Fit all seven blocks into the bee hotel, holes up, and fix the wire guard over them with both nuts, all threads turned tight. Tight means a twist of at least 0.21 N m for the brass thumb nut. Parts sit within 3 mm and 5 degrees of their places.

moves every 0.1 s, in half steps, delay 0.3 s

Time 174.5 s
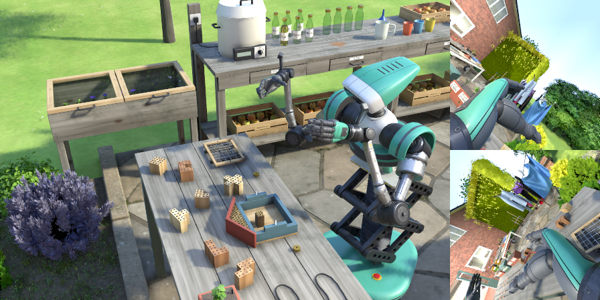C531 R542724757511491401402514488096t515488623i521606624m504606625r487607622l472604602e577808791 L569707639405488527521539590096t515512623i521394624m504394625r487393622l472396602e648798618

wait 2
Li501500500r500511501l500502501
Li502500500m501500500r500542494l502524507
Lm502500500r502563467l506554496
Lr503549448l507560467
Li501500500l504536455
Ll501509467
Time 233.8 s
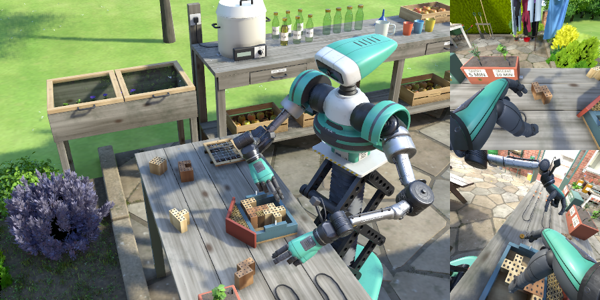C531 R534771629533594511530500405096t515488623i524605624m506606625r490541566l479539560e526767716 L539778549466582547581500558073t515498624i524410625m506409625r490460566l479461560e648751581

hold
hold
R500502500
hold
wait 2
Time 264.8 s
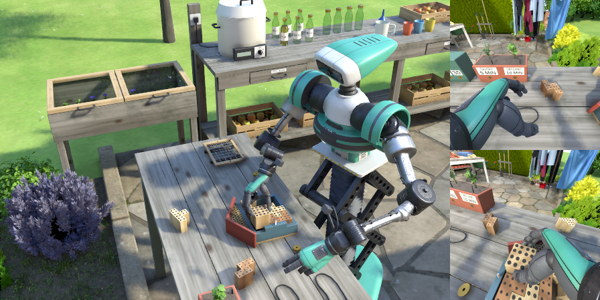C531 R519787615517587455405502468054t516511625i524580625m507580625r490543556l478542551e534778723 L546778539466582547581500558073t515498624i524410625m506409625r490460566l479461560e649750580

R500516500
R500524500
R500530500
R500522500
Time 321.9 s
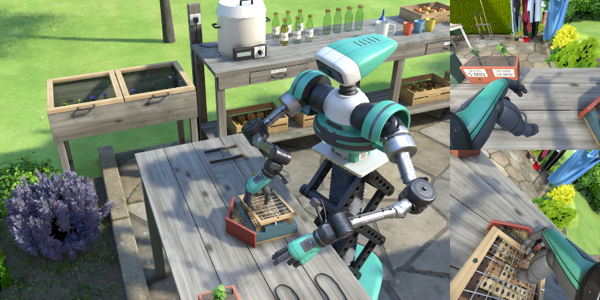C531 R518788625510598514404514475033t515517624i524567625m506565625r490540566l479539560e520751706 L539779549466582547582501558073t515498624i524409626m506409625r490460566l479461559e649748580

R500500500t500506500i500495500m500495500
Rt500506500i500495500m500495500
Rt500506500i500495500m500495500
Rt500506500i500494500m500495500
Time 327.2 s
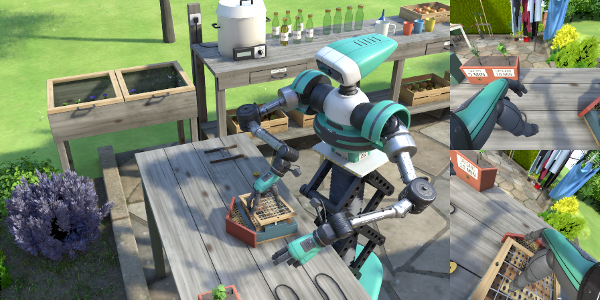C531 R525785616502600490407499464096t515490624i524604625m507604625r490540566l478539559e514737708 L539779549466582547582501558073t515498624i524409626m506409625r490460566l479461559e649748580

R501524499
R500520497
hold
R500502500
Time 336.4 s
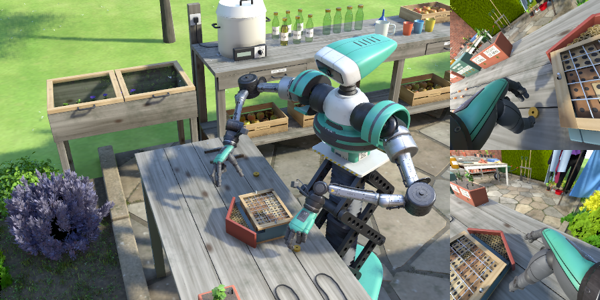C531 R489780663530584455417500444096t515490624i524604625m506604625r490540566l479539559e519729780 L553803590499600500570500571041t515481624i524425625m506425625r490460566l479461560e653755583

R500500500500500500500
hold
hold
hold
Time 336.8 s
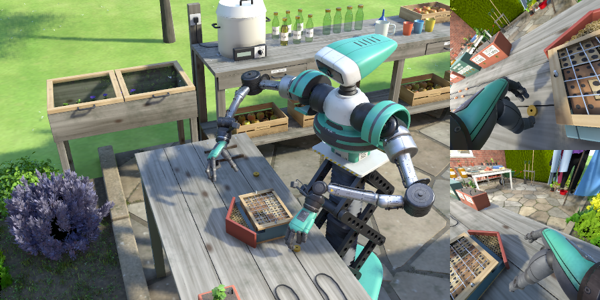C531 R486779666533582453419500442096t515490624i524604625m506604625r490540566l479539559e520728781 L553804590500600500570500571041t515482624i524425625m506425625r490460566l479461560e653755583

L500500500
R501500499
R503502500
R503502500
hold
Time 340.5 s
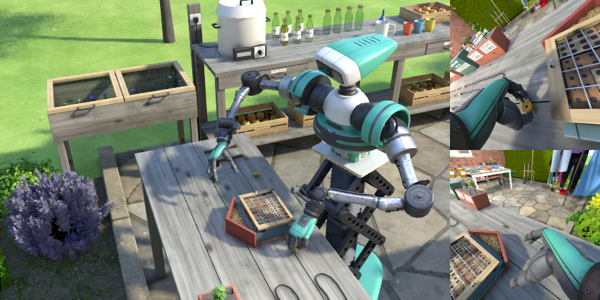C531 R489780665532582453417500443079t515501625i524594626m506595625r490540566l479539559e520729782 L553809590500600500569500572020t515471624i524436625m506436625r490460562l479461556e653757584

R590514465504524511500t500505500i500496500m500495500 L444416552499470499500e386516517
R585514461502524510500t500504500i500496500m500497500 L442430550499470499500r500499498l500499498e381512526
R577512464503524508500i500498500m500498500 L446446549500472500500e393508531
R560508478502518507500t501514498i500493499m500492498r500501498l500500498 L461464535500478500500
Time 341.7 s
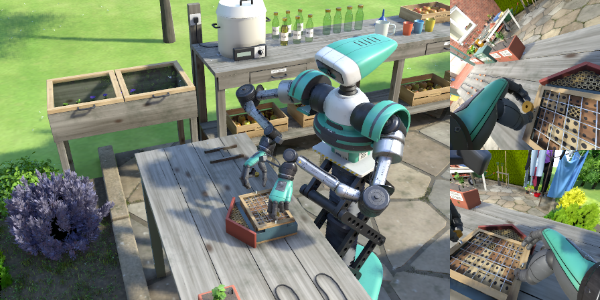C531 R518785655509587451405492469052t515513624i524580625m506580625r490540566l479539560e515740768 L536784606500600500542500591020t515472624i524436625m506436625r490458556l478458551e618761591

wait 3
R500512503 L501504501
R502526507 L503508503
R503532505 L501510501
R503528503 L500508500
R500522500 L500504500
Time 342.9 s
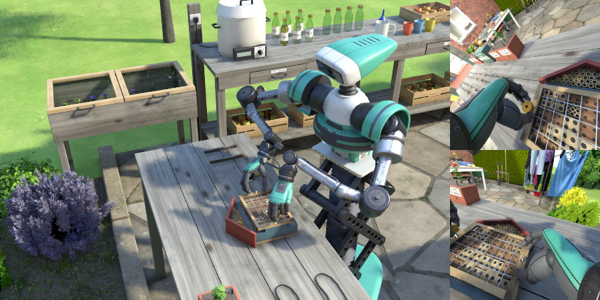C531 R518792655509587451405492468052t516514624i524580625m506580625r490540566l479539560e516743769 L536786607500600500542500591020t515472624i524436625m506436625r490458556l478458551e619762592

Rt496499500
Rt495499500
Rt495498500
R500510500t494498500
Rt493498500 L499504499
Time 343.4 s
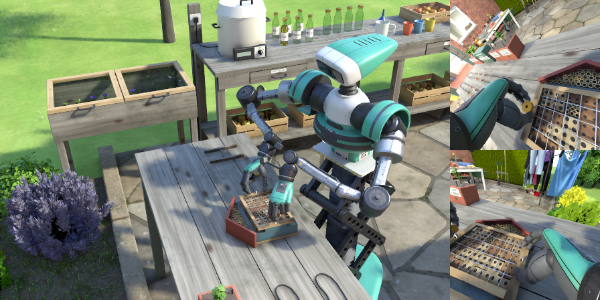C531 R518792655509586450405492469051t518514624i524580625m506580625r490540566l479539560e515742768 L536786607500600500542500591020t515472624i524436625m506436625r490458556l478458551e619762592

L499508499
Rt492498501 L497508497500510500500
Rm500500501 L497506497500522500500
Rt491498500 L500504497500528500500
L503502497500528500500
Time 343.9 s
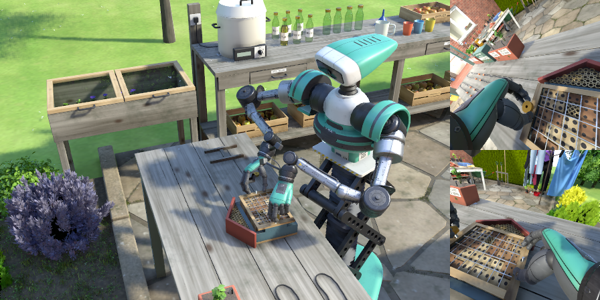C531 R518792655509586450405492469051t518514624i524580625m506580625r490540566l479539560e515742768 L536787607500600500544500590020t515472624i524436625m506436625r490458556l478458551e619762591

Rt491497499 L501500501500526500500
Rt491497499m500500499 L500500503500526500500
Rt490497499 L499502501500528500500
L499502501501528501500
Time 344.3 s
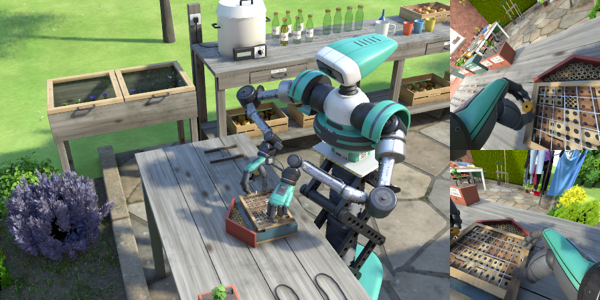C531 R518792655509586450405492469051t517514625i524580625m506580626r490540566l479539560e515742768 L536787606500600499561500580020t515472624i524436625m506436625r490458556l478458551e625761589

L497502500501528501500
Rt490496499 L497500497500528500500t502487497m500508497r500499500
L499502499500528500500e522484487
Rt489496499 L501502499500524500500
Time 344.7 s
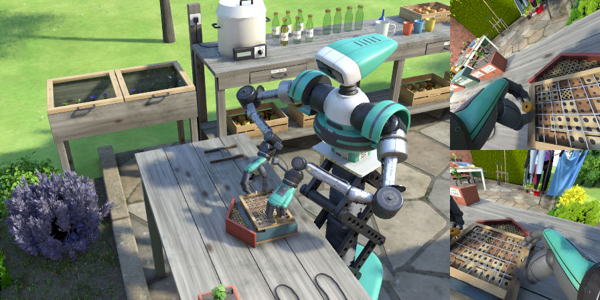C531 R518792655509586450405492469051t516514624i524580625m506580625r490540566l479539560e515742768 L536788607500600499575500566020t515471624i524436625m506436625r490458556l478458551e629760587

Rt489496500 L501500499501516501500
L500500500
Rt489496500 L499500501500500500500
hold
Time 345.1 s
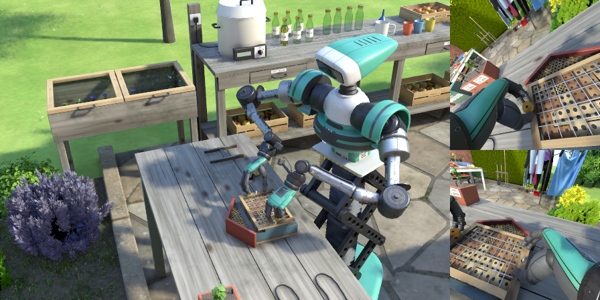C531 R518792655509586450405492469052t516514624i524580625m506580625r490540566l479539560e515742768 L536788606500600499585500552020t516472624i524436625m506437625r490457556l478458551e633757585

Rt488496499 L500500500
L500500500500502500500
L500504500500512500500
L500508500500522500500
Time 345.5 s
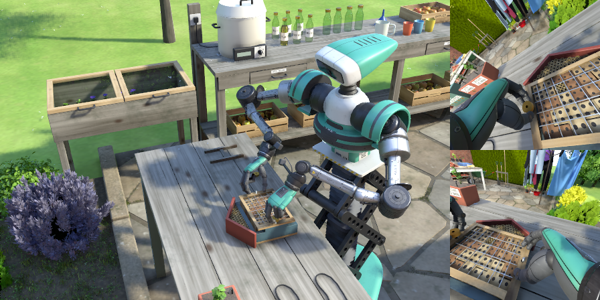C531 R518792655509586450405492469051t516514625i524580625m506580625r490540566l479539560e515742768 L536788606500600499585500552020t516472624i524436625m506437625r490457556l478458551e633757585

Rt488496499 L500508500500526500500
L500504500500524500500
L500502500500516500500
Rt488496499 Lt499488497
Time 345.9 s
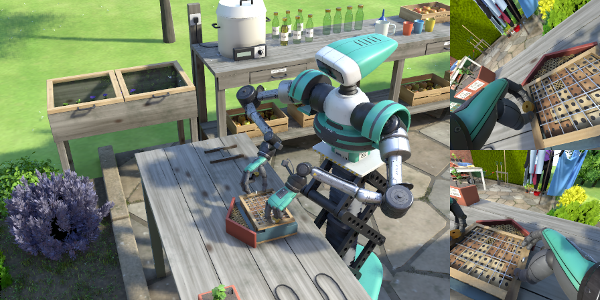C531 R518792655509586450405493469051t516514624i524580625m506580625r490540566l479539560e515742768 L536790606500600499591500541020t516471624i524436625m506437625r490457556l478458551e636756584

L500500500
hold
Rt487495499
L500504500
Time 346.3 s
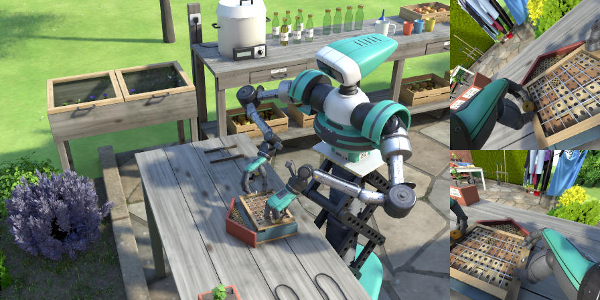C531 R518792655509586450405493469051t515514624i524580625m506580625r490540566l479539560e515742768 L536790606500600499594500534020t517471624i524436625m506437625r490457556l478458551e637756583

L500506500
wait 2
L500500500500522500500
L501496499500546500500t498487496m500507497
L500496497500572500500
Rt487495498 L500498497500592500500
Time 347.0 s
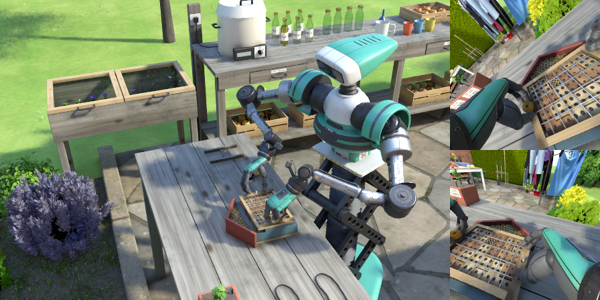C531 R518792655509586450405492470051t515514625i524580625m506580625r490540566l479539560e515742768 L536790606500600499594500533020t516471624i524436625m506437625r490457556l478458551e638755583

L500498497501604501500
L498498496500608503500
L497498497500608503500t498489497i498509497
L499498499499608501500
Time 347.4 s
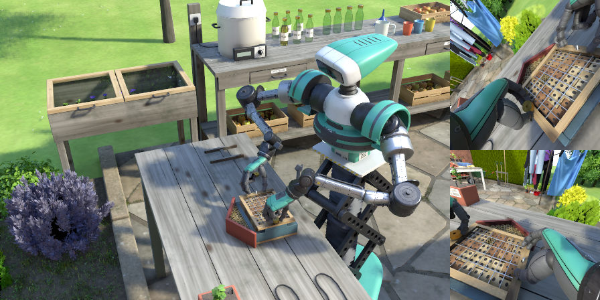C531 R518792655509586450405493470052t515513624i524580625m506580625r490540566l479539560e515742768 L536790606501600499598499478020t516471624i524435625m506436625r490457556l478458551e639751581

L500498500500610500500
L500500500500610500500
L500500500500610500500t501490498
L500498500499608501500
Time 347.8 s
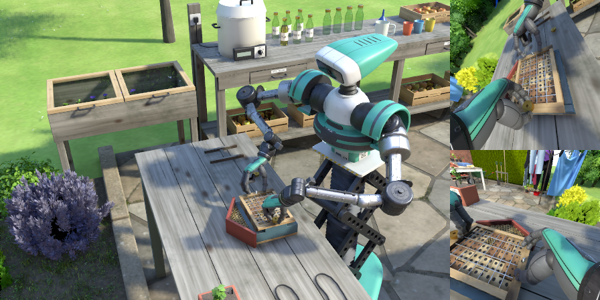C531 R518792655509586450405492470052t515513624i524580625m506580625r490540566l479539560e515742768 L536790606500600499555500416019t514470624i523435625m506437625r490457556l478458551e626751583

L501500501497608500500t502491498i499508498e409464534
Rt487496499 L503500500497604500500t502492498i500507498m500506497e418444526
L501498499499586499500t502493498i500506499m500505498e439442521
L501498496499562499500t502490498e457452515
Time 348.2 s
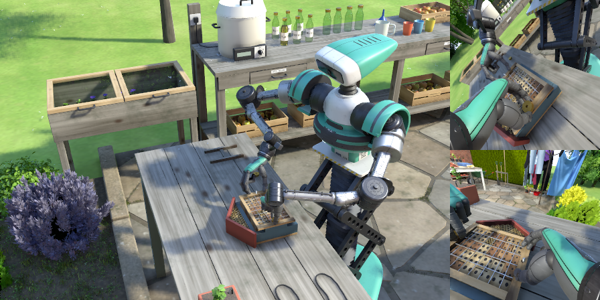C531 R518792655509586450405492470052t515513624i524580625m506580625r490540566l479539560e515742768 L535790606499600500480500402019t513471624i523436625m506437625r490457556l478458551e606747590

L501494496500534500500t503489497i499507498m500506497
L501488496t503487497m500507497e494478500
Le501486496
hold
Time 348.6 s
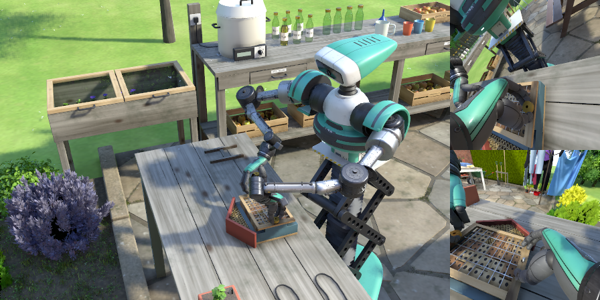C531 R518792655509586450405493470052t515513624i524580625m506580625r490540566l479539560e515742768 L535790607500600500431500427020t513471624i524436625m506437625r490457556l478458551e597737593

Lt504488497
Rt489496500
Rt490497500 Lt503491498i499505499m499506498
L501506499t501498500i500501500m500502500
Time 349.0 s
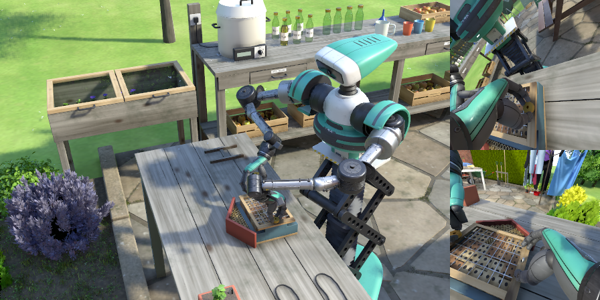C531 R518792655509586450405493469052t513513624i524580625m506580625r490540566l479539560e515742768 L536789607500600501430500429019t513471624i524436625m507437625r490457556l478458551e596736593

Rt491496499 L500512500500494500500t499505501i500497501m500499500
L500514500499482499500t499507501i501495501m501498500
L500512500500464500500t499508501i500495500m500497500
Rt492496499 L499512499500432500500t500509501i500496500m500496500
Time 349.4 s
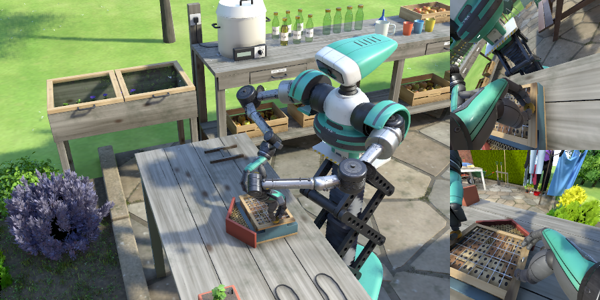C531 R518792655509586450405492469052t514514625i524580625m506580625r490540566l479539560e515742768 L536788607499600500430500429012t515466623i523439625m506438625r490457556l478458551e597735592

L497512497503404500500t500512502i500495500m500494500r500501501l500501501e572518457
L498510496503390500500t502514502r500502504l500502504e590516452
Rt492496499 L498510496503386500500t503516503l500501503e601514455
Rt493496500 L498508496503384500500t503513502i500499500r500501507l501501505e604510461
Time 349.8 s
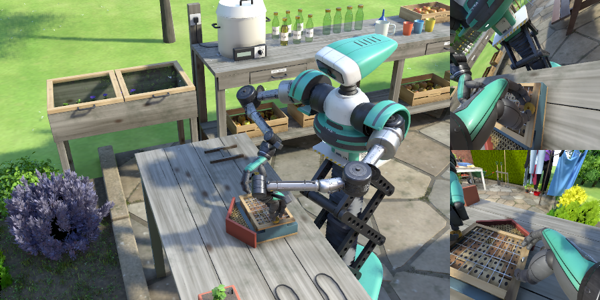C531 R518792655509586450405492469052t514513624i524580625m506580625r490540566l479539560e515742768 L536788607499600499457499410018t513467622i524433625m507434625r490457556l478458551e605738587

L497498497504384501500t501501500e601500467
L499496501504386501500t500496500r500500504l501501504
L499496501503390503500r500500502l500500502
Rt494496500 L499496501503398503500
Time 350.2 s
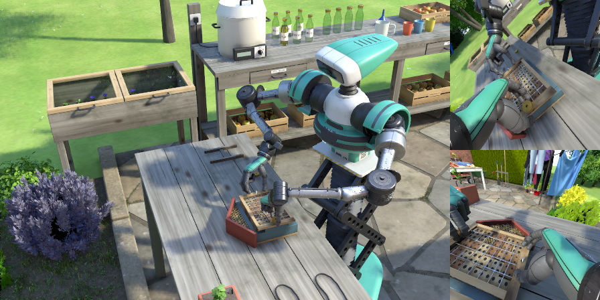C531 R518792655509586450405493469053t514513624i524580625m506580625r490540566l479539560e515742768 L536789606501600498535498406037t516482625i524430625m507430625r490460563l479460556e625739579

L497498503503404503500l500500501
L499498504501406501500
L499500504501406501500
Rt495496499 L499500501500402500500
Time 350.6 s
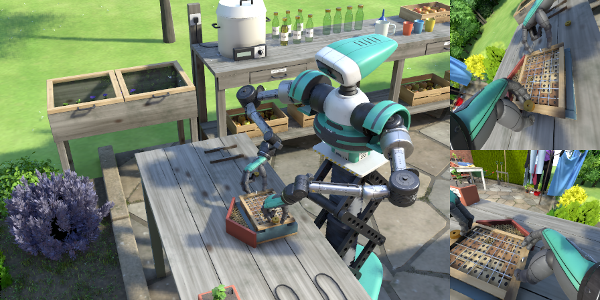C531 R518792655509586450405492469052t514513625i524580625m506580625r490540566l479539560e515742768 L536789606501600499590499456033t515478625i524429625m507430625r490460566l479461559e638737576

L497500500501396499500
L497500500501390499500
Rt495497500 L497502500500388500500
L499502501499398499500
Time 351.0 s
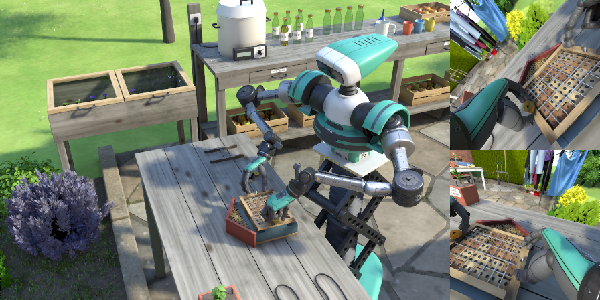C531 R518792655509586450405492469052t515513624i524580625m506580625r490540566l479539560e515742768 L536789606501600500597500524033t515478625i524429625m507430625r490460566l479461560e635739577

L499500501500422497500
L500500500500450497500e453508520
L500502500500476497500
Rt495498500
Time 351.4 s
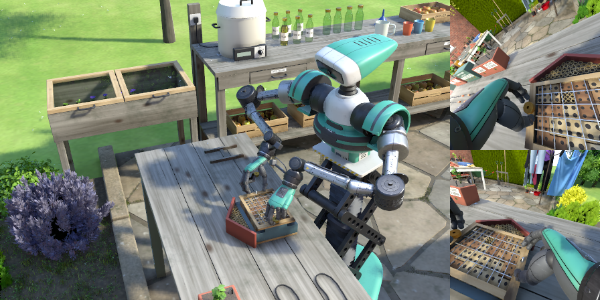C531 R518792656509586450405492469052t515513624i524580625m506580625r490540566l479539560e515742768 L535789606499600500555500583033t515478625i524429625m507430625r490460566l479461560e621746582

hold
hold
Rt495499501
hold
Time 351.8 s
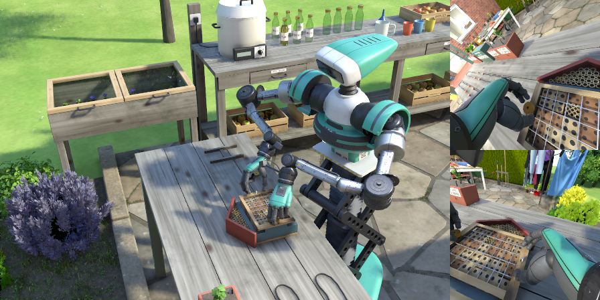C531 R518792656509586451405492469052t515513624i524580625m506580625r490540566l479539560e515742768 L536789606500600500541500591033t515478625i524429625m507430625r490460566l479461560e618746583

hold
L499502499
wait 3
L499502499t500495500i500504500m500503500
Rt496498499 L499504499t500494500i500505500m500504500
Lt500494500i500505500m500504500
Lt500500499i500505500m500504500
Lt500500499i500505500m500504500
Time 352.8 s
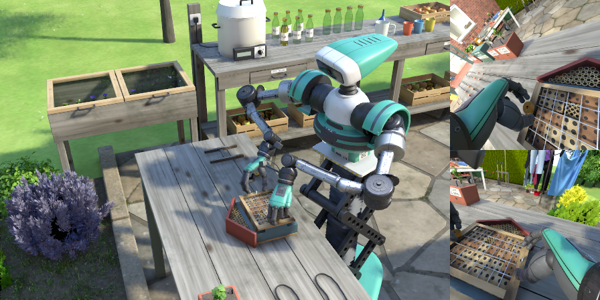C531 R518792656509586451405493469051t515514625i524580625m506580625r490540566l479539560e515742769 L536789606500600500541500591029t515475625i524432625m507431625r490460566l479461560e618746583

L497502497500502500500i500505500m500504500
L499500499500516500500i499500500m500504500
L499500499500536500500i500501499m499500500
L500500500500566500500t500494499i499504499m499501499l500500499
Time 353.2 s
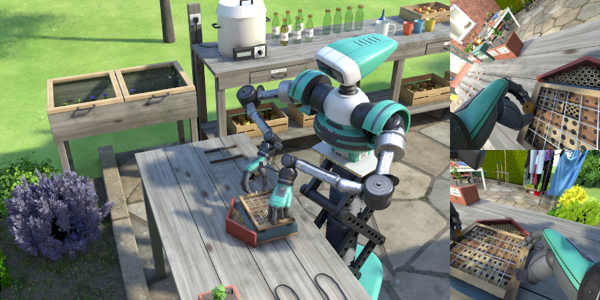C531 R518792656509586451405493469052t515513624i524580625m506580625r490540566l479539560e515742769 L535790606500600500541500591023t515475624i524437626m507436625r490460566l479461560e618746583

L500500500501594501500t500490498i499506498m500503498r500500497l500500497
L500500500500608503500t500492499m500503499l501500497e583468472
L500498500500610503500t500492498i499507498m500503499r500500497
L499498499500604503500t500491498i499508498m500504499r500500497l501499498
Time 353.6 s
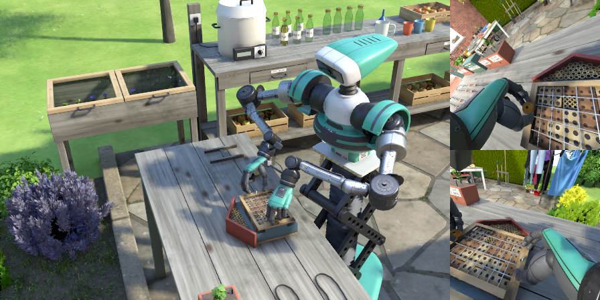C531 R518792656509586451405493469052t515513624i524580625m506580625r490540566l479539560e515742769 L535790606501600500569500572021t516474624i524437626m506438625r490460566l479461559e628743579

Rt495499501 L499498499501598501500l501499498e529470491
L498498496500594503500r500500497l500500498
L498498496500592503500r500500497l500500498
L498498496501594501500l500500498
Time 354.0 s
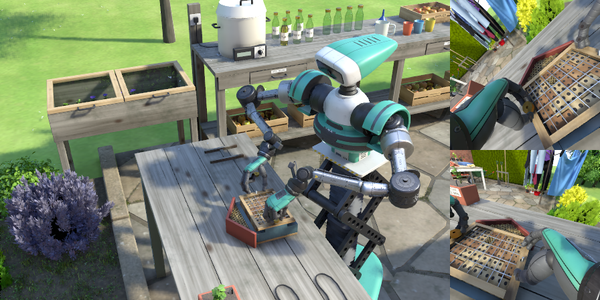C531 R518792656509586451405493469052t515513624i524580625m506580625r490540566l479539560e515742769 L535790607501600499600499504020t516473624i524437626m506438625r490460561l479460556e638737576

L498500496500598500500t499491498r499499498l500499498
Rt495498500 L498500496500604500500
L500500497500610500500
L500500497500612500500t499492498i499510497r500499499l500499499e404504527
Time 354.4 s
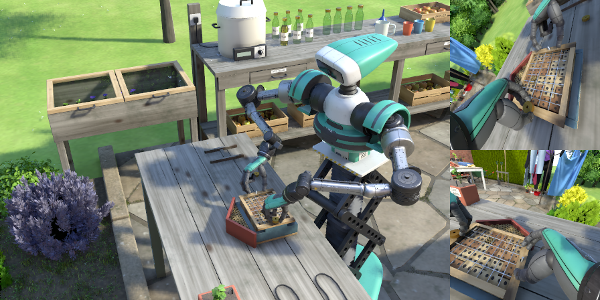C531 R518792656509586450405493469051t516514625i524580625m506580625r490540566l479539560e516742769 L535790607500600499580499440020t516472624i524436626m506438625r491460558l479460553e633737577

L500500497500612500500
Rt495498499 L501502499499614499500e395482541
L501502499499614499500r500499499
L500500497499606499500
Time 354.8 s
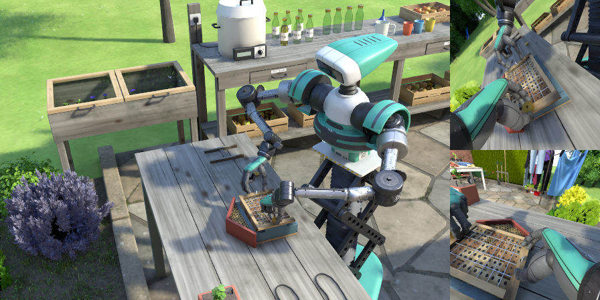C531 R518792656509586450405493469051t516514625i524580625m506580625r490540566l479539560e515742769 L535790607499600499516500401020t515472624i524436626m506438625r490458557l478459552e616739582

L500500497499580499500e436486539
L500500497497552497500
L500500497497526497500
L500500497499510499500
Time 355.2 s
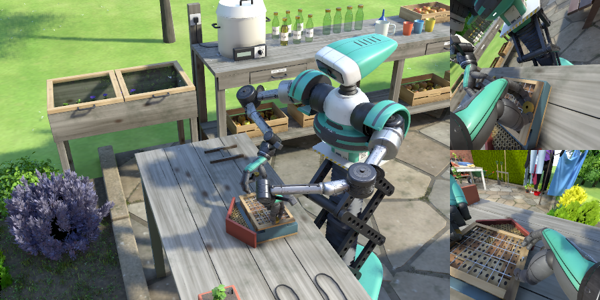C531 R518792656509586451405493469052t515513624i524580625m506580625r490540566l479539560e515742768 L536790607499600501443500418020t514472624i525437626m506438625r490458556l478458551e599736591

hold
hold
Lt501494499i499506499m500503499
L499498499500496500500t500498500i500502500m500501500
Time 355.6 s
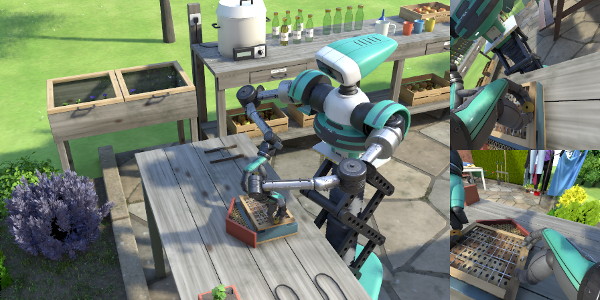C531 R518792656509586450405493469052t515513624i524580625m506580625r490540566l479539560e515742768 L536790607499600500430500429020t514472624i525437626m506438625r490458556l478458551e597735592

L499498499500482500500t500501500i500499500m500499500
Rt495499500 L500498497501464499500t500501500m500499500
Rt495499501 L498498496501434499500t500502500i500498500m500498500e543506469
L497500497501406499500t500502500i500497500m500498500
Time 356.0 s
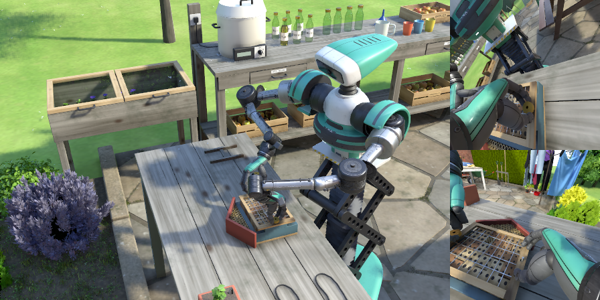C531 R518792656509586450405493469052t515513624i524580625m506580625r490540566l479539560e515742768 L536790607499600500434499425022t514474624i525436626m506437625r490458556l478458551e598735592

L497500497500392500500t501505500i500493500m500494500r500501502l500501501
L499498499501388501500t501502500i499494499m500494499r500501504e600506453
L499498499501388501500i499497499l501502505
L500498497503388500500i499499500m500499500r500501506l500501504
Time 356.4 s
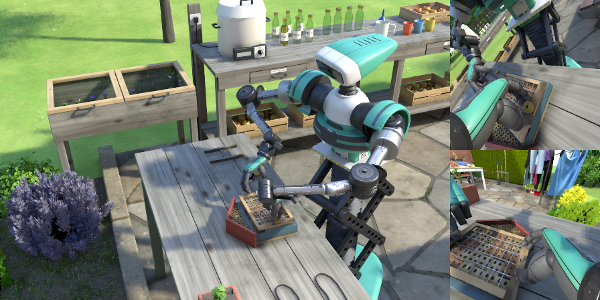C531 R518792656509586450405493469052t515514625i524580625m506580625r490540566l479539560e515742769 L535790607500600499487499401029t514476624i525432626m506433626r490458557l478459551e610737584

L500500497504390501500e589488475
L499500499503392503500r500501505l500500502
L499498501501400501500r500500502
L499498501501408501500r500500502l501500502
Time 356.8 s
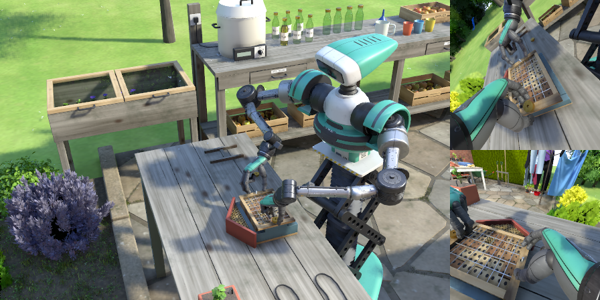C531 R518792656509586451405493469051t515514625i524580625m506580625r490540566l479539560e516742769 L535789606501600499561499421033t514477624i524429626m506429625r490460563l478460556e629736577

Rt496498499 L499500501501410501500
L500502503503410500500l500500502
L499502501501406499500
L497502500501400499500
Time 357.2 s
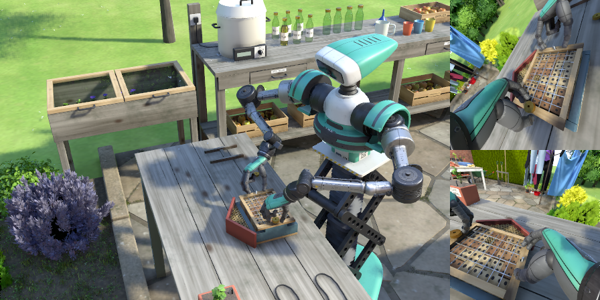C531 R518792656509586451405493469051t515514625i524580625m506580625r490540566l479539560e515742769 L535789606500600499598499479033t515477624i524429626m506429625r490460566l479461558e638733575

L497500500499392499500
L499502499500388497500
L499502499500392497500
L499502499499416499500
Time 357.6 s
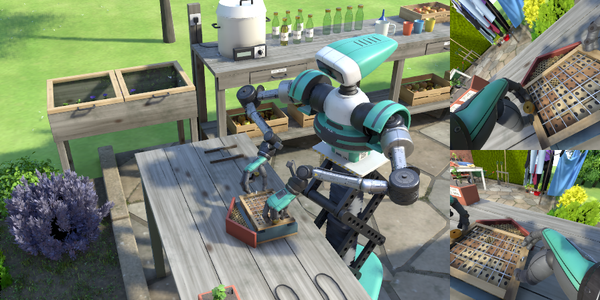C531 R518792656509586451405492469052t515513624i524580625m506580625r490540566l479539560e515742769 L535789606500600500588500548033t515477624i524429626m506429625r490460566l478461559e632737577

L500502500499444499500e447510520
L500502500500472497500
hold
Rt495499501
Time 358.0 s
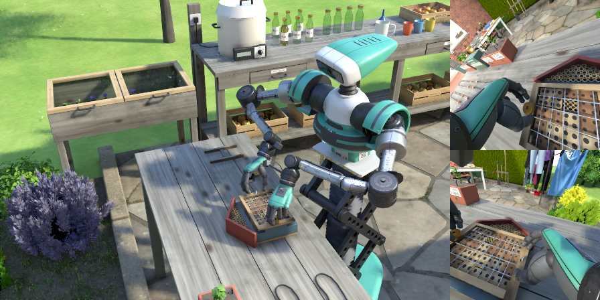C531 R518792656509586451405493469052t516513624i524580625m506580625r490540566l479539560e515742768 L535789606499600500545500589033t515477624i524429626m506429625r490460566l478461559e618742582

hold
Lt500497500i500504500m500503500
L499502499t500495500i500506500m500505500
L499504499i500506500m500505500
Lt500496500i500506500m500505500
